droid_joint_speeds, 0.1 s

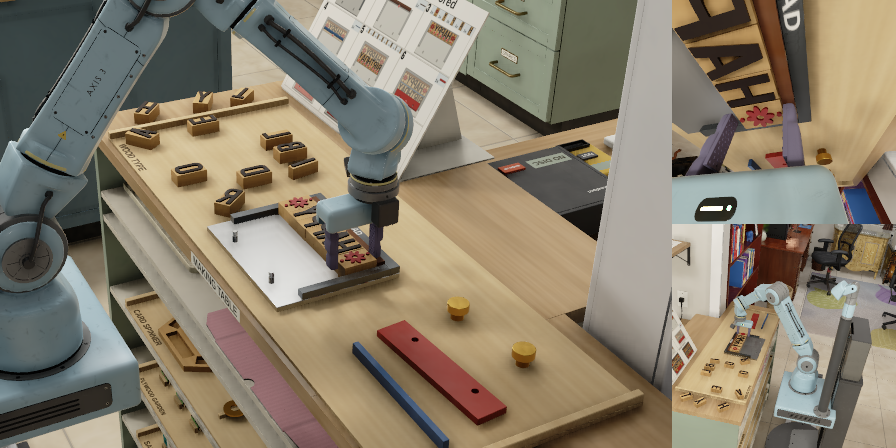R joints 1 28 -30 106 2 59 34, 498 -195 43, 0 -1 -100, 100 0 0, 56. Torso joints 399. Camera -199 -1320 860, 43 75 -51, 88 -48 3

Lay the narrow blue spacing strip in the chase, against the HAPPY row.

[-0.01, -0.03, -0.01, -0.02, -0.04, 0.06, 0.00, 0.10, 0.000]
